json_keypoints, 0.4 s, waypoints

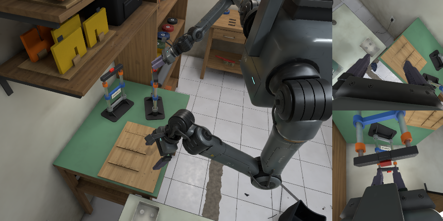R 458 -402 359, 77 15 -62, -18 98 1, 30. L 408 201 372, 42 5 -90, 36 -93 11, 94. Base. Camera 371 645 1088, 0 -69 -73, -100 -5 5
{"right": {"points": [365.1, -419.3, 433.6, 462.2, -426.2, 359.1, 453.2, -377.2, 359.5]}, "left": {"points": [356.7, 195.0, 480.7, 428.2, 148.7, 378.8, 386.9, 254.2, 365.7]}, "base": [0.0, 0.0, 0.000]}

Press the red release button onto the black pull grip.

{"right": {"points": [335.2, -424.4, 384.9, 455.7, -434.1, 357.9, 444.8, -373.2, 358.1]}, "left": {"points": [356.7, 195.1, 480.7, 428.2, 148.9, 378.7, 386.9, 254.3, 365.7]}, "base": [0.0, 0.1, 0.000]}
